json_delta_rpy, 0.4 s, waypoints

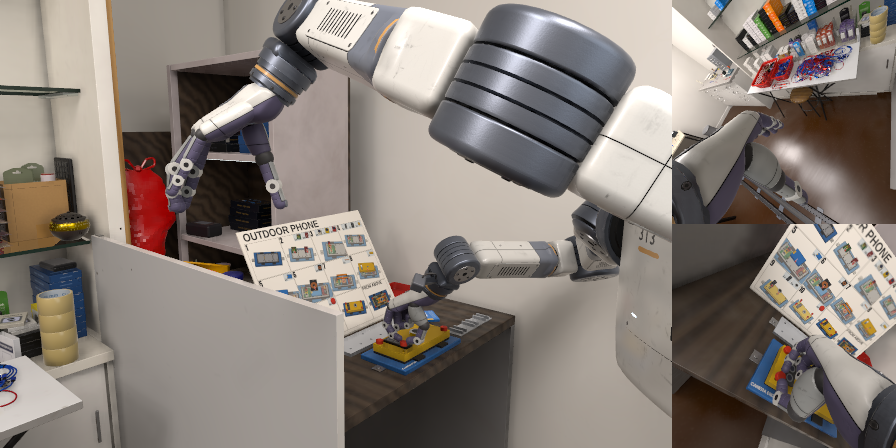R 346 -481 867, 1 0 -100, 72 -69 0, 4, tips 18 33 107, 20 58 109, 6 45 62, -10 43 55, -22 42 50. L 618 -93 1225, 0 0 -100, -100 0 0, 96, tips 15 12 123, 21 -106 124, 4 -106 125, -13 -107 122, -28 -104 102. Base. Camera 498 531 1311, -1 -98 -18, -100 1 -1

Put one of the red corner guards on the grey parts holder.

{"right": {"position": {"x": 19.8, "y": -14.5, "z": 9.3}, "grip": 0.00, "thumb": {"thumb_x": 1.5, "thumb_y": 7.0, "thumb_z": -3.5}, "index": {"index_x": 0.0, "index_y": -7.0, "index_z": -4.0}, "middle": {"middle_x": 0.0, "middle_y": 0.0, "middle_z": -0.1}, "ring": {"ring_x": -0.3, "ring_y": 0.9, "ring_z": -0.3}, "little": {"little_x": 0.5, "little_y": -0.3, "little_z": 0.1}}, "left": {"position": {"x": 0.2, "y": -0.2, "z": -0.1}}, "base": {"forward": 0.1, "left": 0.2, "turn_left": 0.0}}
